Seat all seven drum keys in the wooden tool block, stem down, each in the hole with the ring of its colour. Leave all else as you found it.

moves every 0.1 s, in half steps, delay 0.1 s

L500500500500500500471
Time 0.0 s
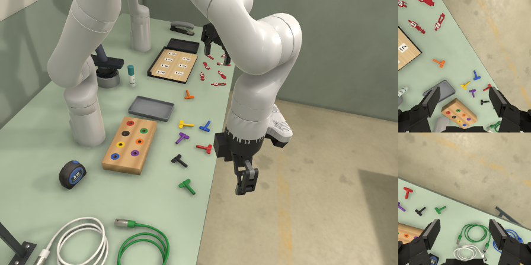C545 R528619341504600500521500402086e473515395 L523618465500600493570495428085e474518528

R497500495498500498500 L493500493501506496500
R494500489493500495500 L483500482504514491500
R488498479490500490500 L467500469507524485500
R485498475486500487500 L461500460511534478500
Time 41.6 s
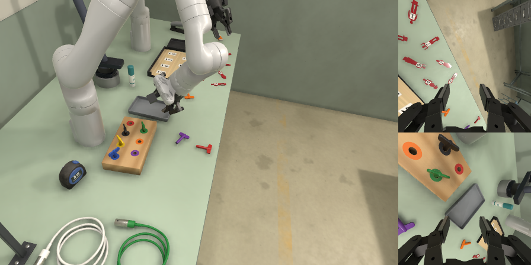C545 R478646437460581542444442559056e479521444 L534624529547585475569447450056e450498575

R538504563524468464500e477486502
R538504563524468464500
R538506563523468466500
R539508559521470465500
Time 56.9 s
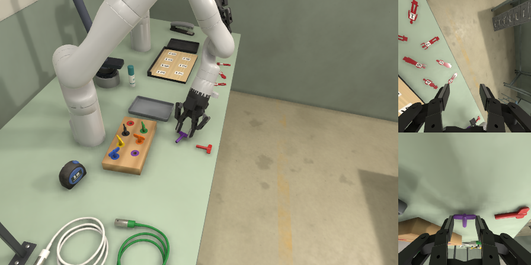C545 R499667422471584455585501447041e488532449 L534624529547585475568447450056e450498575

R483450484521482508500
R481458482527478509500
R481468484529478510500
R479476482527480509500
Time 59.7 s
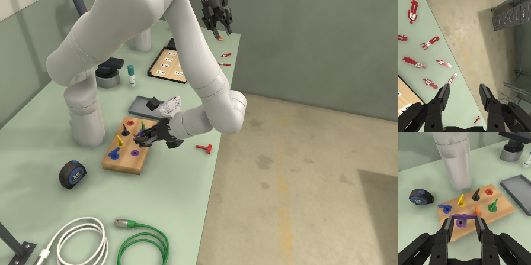C545 R466648393427560531544508589041e479535360 L534624529547585475568447450056e450498575

R484510487521482508500e515544464
R489516492511490504500e507538467
R496520497e505528476
R500514500
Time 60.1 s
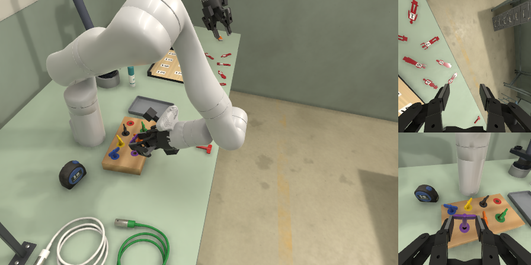C545 R464651391422554531536500593041e482544354 L534624529547585475568447450056e450498575

hold
hold
hold
R500502500
R500506500
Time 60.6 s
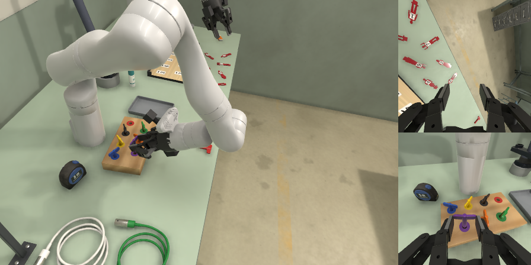C545 R464652391422555530537500593041e482544353 L534624529547585475569447450056e450498575

R498508502
R498510502
R500510500
R500510500
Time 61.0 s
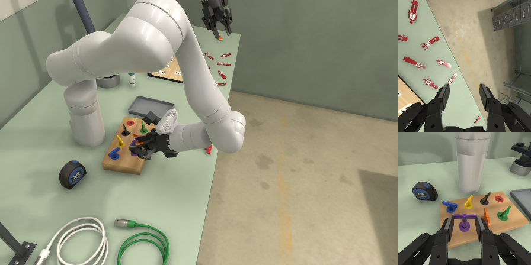C545 R463654391422555530537500593041e483545353 L534624529547585475569447450056e450498575

R500512500
R500512500
R502510500
R500510500
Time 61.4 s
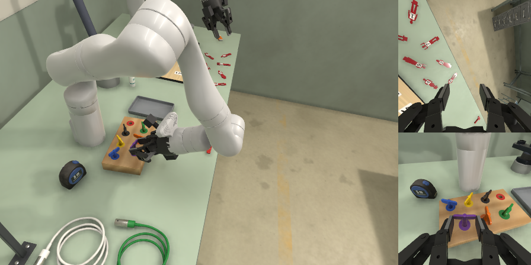C545 R463656391422555530537500593041e484547352 L534624529547585475569447450056e450498575

R500512500
R500512500
R500510500
R500510500
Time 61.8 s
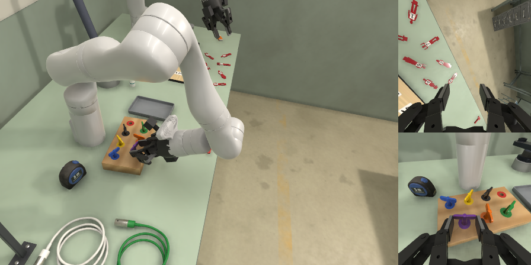C545 R463659391422555530537500593041e485550352 L534624529547585475569447450056e450498575

R500508500
R500506500
R500504500
hold
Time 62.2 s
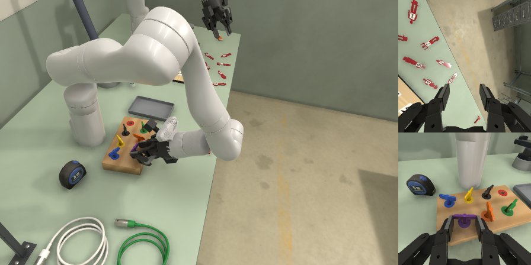C545 R463660391422555530537500593041e486550351 L534624529547585475569447450056e450498575

hold
R500502500500500500510
R500502500500500500509
hold
hold
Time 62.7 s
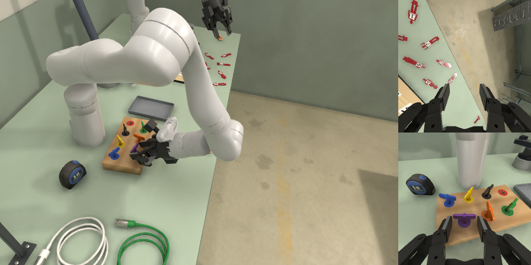C545 R463661391422555531537500593051e486551351 L534624529547585475569447450056e450498575

R500486500
R500464500
R506454501494506501500
R517464505483516505500
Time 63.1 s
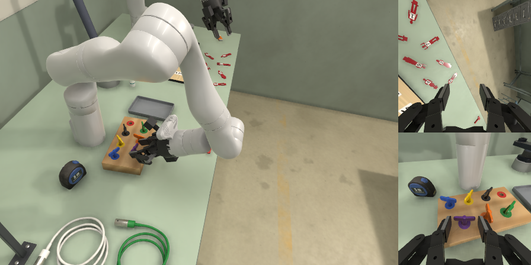C545 R463656391422555530537501593050e483546353 L534624529547585475568447450056e450498575

R529478508471526511500
R535490511463534513500
R536496511461536513506
R538498512461536513500
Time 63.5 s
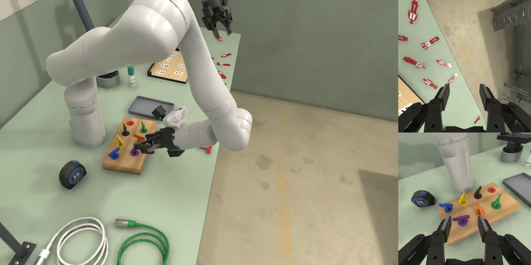C545 R470651393425557533555525580050e485541360 L534624529547585475569447450056e450498575

R539498510459536512500
R538498512459536512500
R538500512459536512500
R536500511461536513500
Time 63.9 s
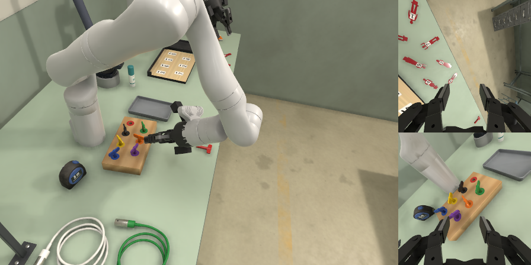C545 R477651395429560535568549554056e488539366 L534624529547585475569447450056e450498575

R537500509461536513500
R537500509461536513500
R536500511461534511500
R535500511461534511500
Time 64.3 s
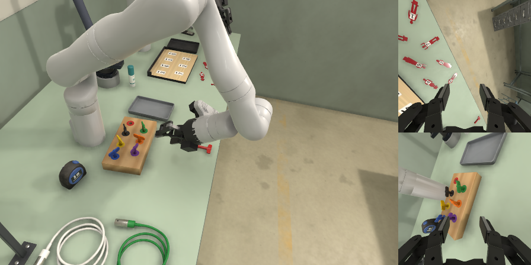C545 R486651397432564535572567516056e492538374 L534624529547585475569447450056e450498575

R535500511463534511500
R535500509463534511500
R535500509463534511500e517496548
R535502511463532511500e517498548
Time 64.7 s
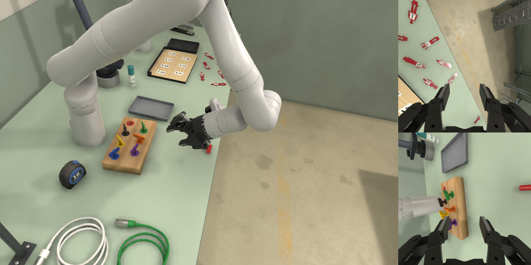C545 R493651400435569533565572477056e495536383 L534624529547585475569447450056e450498575

R535502511463532511500e516502544
R533502509463532511500
R533504509463530511500
R533504511465530511500
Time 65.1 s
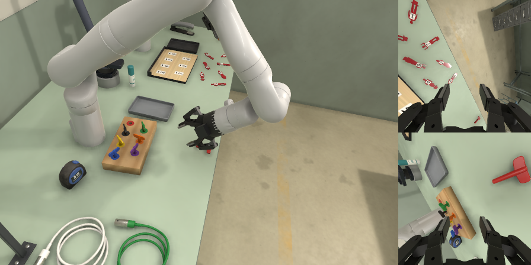C545 R501651402437572529549565442056e498537393 L534624529547585475569447450056e450498575

R533504511465532509500
R533504507464532509500
R533504511465530511500
R531506510465530511500
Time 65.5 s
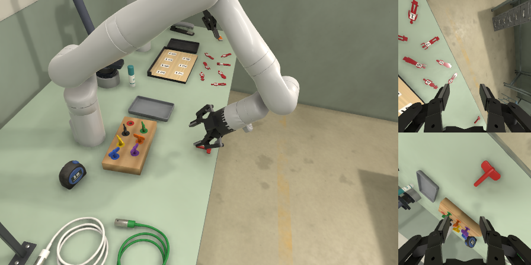C545 R509652404438575523523546414056e503541404 L534624529547585475569447450056e450498575

R531506508465532511500
R533506509465532509500
R531510508465530509500
R529510510469526510500
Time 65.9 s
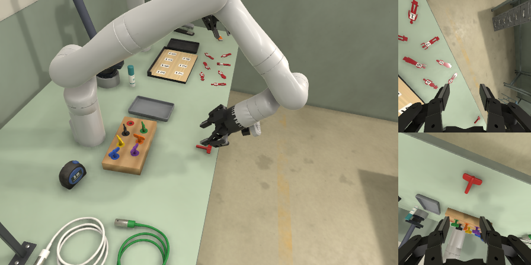C545 R515653406437575519501525403056e507545410 L534624529547585475569447450056e450498575

R521510506474522509500
R520510504478518506500
R513512505485512503500
R505518503491508502500
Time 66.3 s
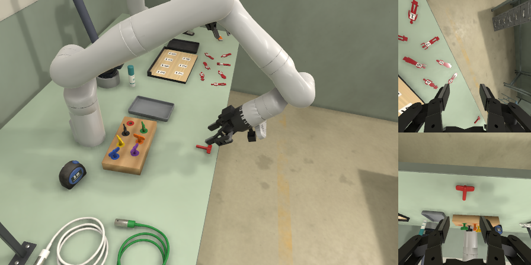C545 R521655408435575515482504402056e511551416 L534624529547585475569447450056e450498575

R504516501
hold
hold
hold
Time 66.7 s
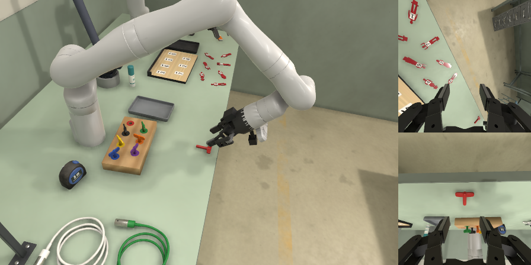C545 R522658408435574514479500402056e512554417 L534624529547585475569447450056e450498575

R500518500
R500536500
R498544500
R502538498
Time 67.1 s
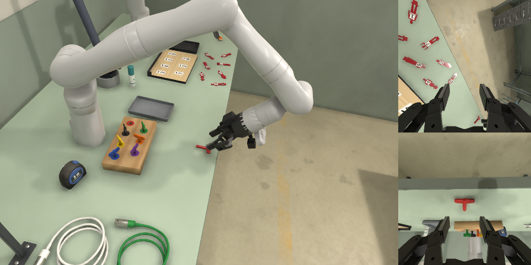C545 R522663408435574514479500402056e513557416 L534624529547585475569447450056e450498575

R502534500
R500526502
R500514500
R500508500
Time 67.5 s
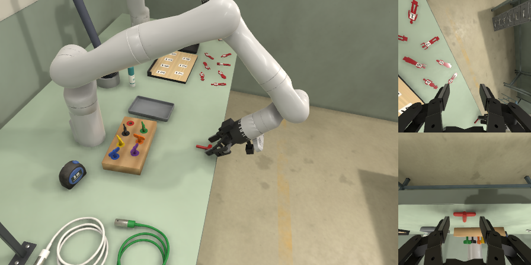C545 R522669408435574514479500402056e516561416 L534624529547585475569447450056e450498575

hold
R500502500500500500477
hold
hold
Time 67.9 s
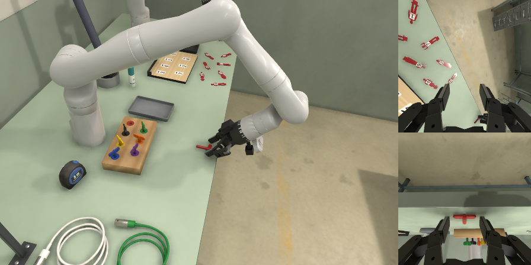C545 R522670408435574514479500402051e516562416 L534624529547585475569447450056e450498575

hold
hold
hold
R500476500498502500500
R496450501496506501490e485468513
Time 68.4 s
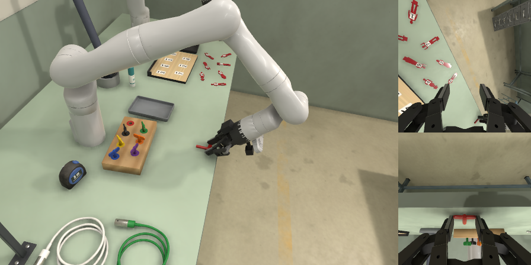C545 R522669408434574514478500402041e515561416 L534624529547585475569447450056e450498575

R485432505485516503500e474448525
R467434510472526507500
R462440509464534507500
R459450510462538507500
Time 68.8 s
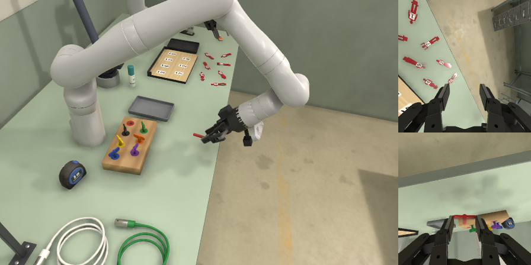C545 R517656409435575513464485408041e511552421 L534624529547585475569447450056e450498575

R457462512462538509500
R459468512462538509500
R457474512462540509500
R457478512462540507500
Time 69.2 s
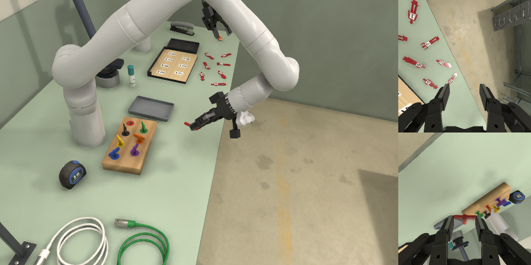C545 R507647412435575510438455436041e502541432 L534624529547585475569447450056e450498575

R457480512460538506500
R457482512460538508500
R457484512462538509500
R457488512462538509500e482498549
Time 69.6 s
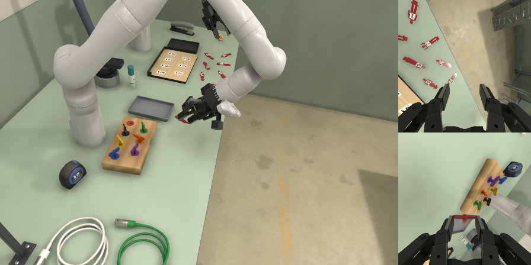C545 R498644414434575508427439468041e497537439 L534624529547585475569447450056e450498575

R457488512462538509500e482502549
R457490512462538509500
R457492510462540507500
R457494510462540507500
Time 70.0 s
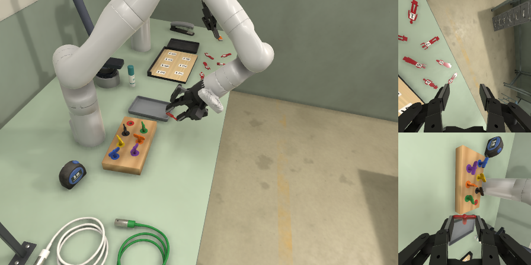C545 R488641416432573506427432510041e493537450 L534624529547585475569447450056e450498575

R457496510460538508500
R459498512460538508500
R457498512462538509500
R457500512462538507500
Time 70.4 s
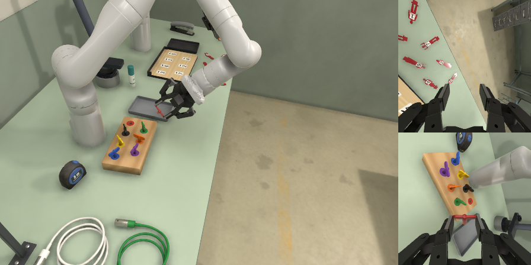C545 R479640419431572505440438551041e489538459 L534624529547585475569447450056e450498575

R457502512462538507500
R457504512462540509500e493532547
R457506512462540509500e497538546
R457506512462538507500e493536544
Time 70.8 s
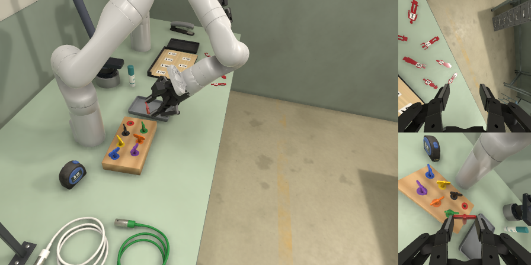C545 R468641422428569505467459585041e486545471 L534624529547585475569447450056e450498575

R457508512462538507500
R457512512462538509500
R461516511466536507500
R465518509470532506500
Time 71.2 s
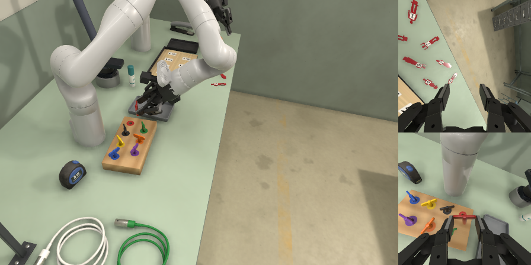C545 R460643424426567506492482598041e484552479 L534624529547585475569447450056e450498575

R472524507475526505500
R478528506481520504500
R489528504489512502500
R496524501
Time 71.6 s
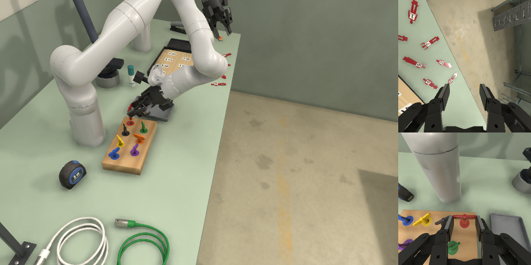C545 R454650425425566508511500599041e486563485 L534624529547585475569447450056e450498575

R500514500
hold
hold
hold
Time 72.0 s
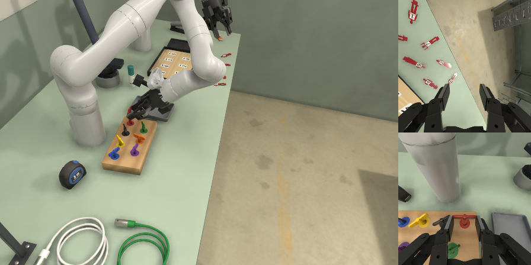C545 R454652425426566508511500599041e487565485 L534624529547585475568447450056e450498575

hold
R500500500
R500502500
R500506502
R500508500
R500510500
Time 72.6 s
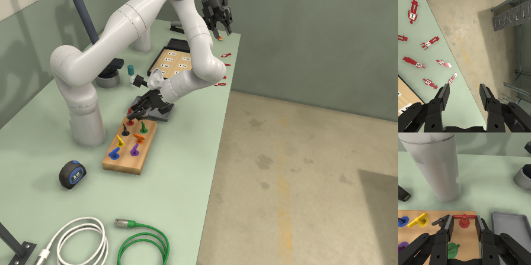C545 R454653425426566508511500599041e487566485 L534624529547585475569447450056e450498575

R500512500
R500512500
R500512500498500498500
R500510500
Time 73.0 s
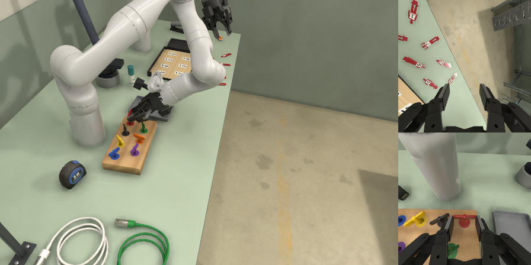C545 R454655425426566508511500599041e488567485 L534624529547585475569447450056e450498575

R500510500
R500512500
R500510500
R500510500
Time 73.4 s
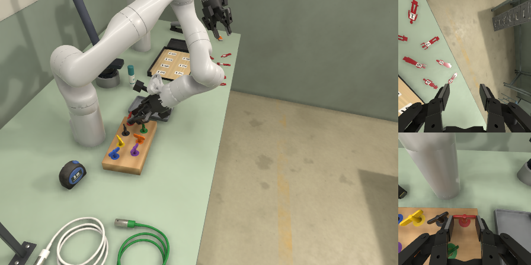C545 R454657426426567508511500599041e488569485 L534624529547585475569447450056e450498575

R500510500
R500510500
hold
R500504498
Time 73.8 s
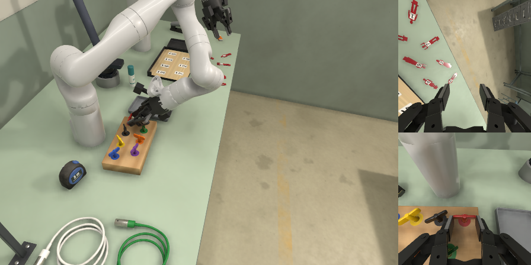C545 R454660426426567508511500599041e489571485 L534624529547585475569447450056e450498575

hold
R500500500
hold
hold
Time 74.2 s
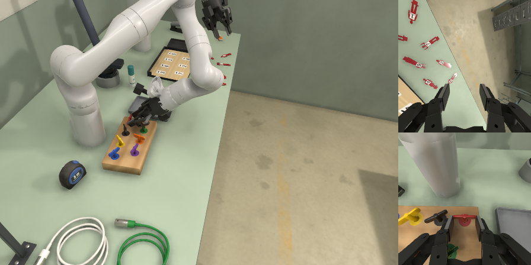C545 R454660425426567508511500599041e490571485 L534624529547585475569447450056e450498575

R500500500500500500510
R500500500500500500509
hold
hold
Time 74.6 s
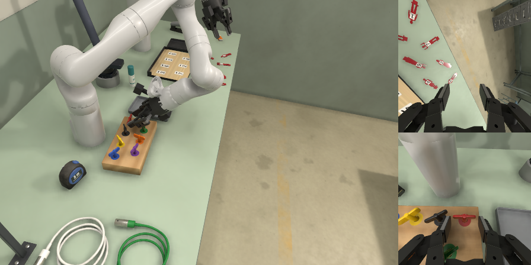C545 R454660425426567508511500599051e489571485 L534624529547585475568447450056e450498575

R500490500
R500470500
R502446500
R502424500
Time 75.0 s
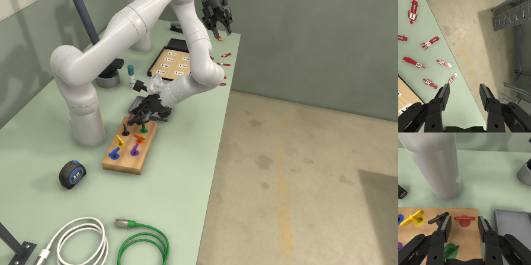C545 R454655425426567508511500599050e488569485 L534624529547585475569447450056e450498575

R506410499500500498500e462430494
R511402498499500496500
R519404498500500492535
R527414497498500487500
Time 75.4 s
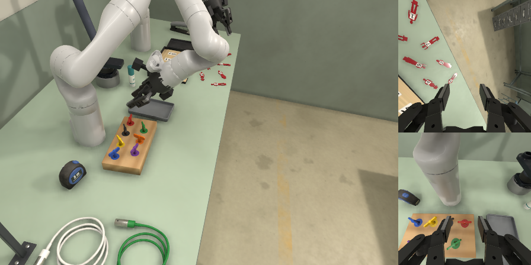C545 R456633425430571508511500599050e477548483 L534624529547585475569447450056e450498575

R538436495497500483500
R544466496498500481500
R540486496499500484500
R529496496498500487500
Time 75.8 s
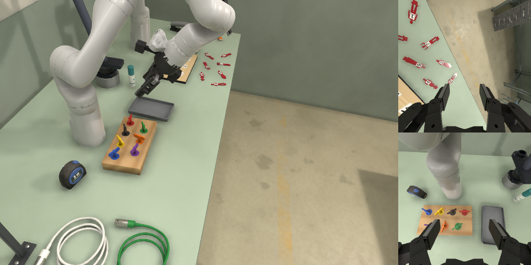C545 R464624424439579507511500599085e470540481 L534624529547585475569447450056e450498575

R519500498500500492500
hold
hold
hold
